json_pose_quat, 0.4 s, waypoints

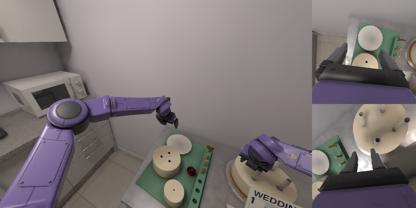R 567 -291 220, 39 -21 -90, -53 -85 -3, 40. L 669 118 275, 49 -10 -87, -20 -98 0, 94. Base. Camera 136 28 720, 82 27 -50, 31 -95 0
{"right": {"position": [0.567, -0.291, 0.220], "rotation": [0.046, 0.935, -0.273, 0.222], "gripper": 0.040}, "left": {"position": [0.669, 0.118, 0.275], "rotation": [0.027, 0.961, -0.098, 0.255], "gripper": 0.094}, "base": [0.000, 0.000, 0.000]}

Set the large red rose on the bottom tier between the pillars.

{"right": {"position": [0.566, -0.144, 0.154], "rotation": [0.052, 0.850, -0.508, 0.130]}, "left": {"position": [0.669, 0.118, 0.274]}}
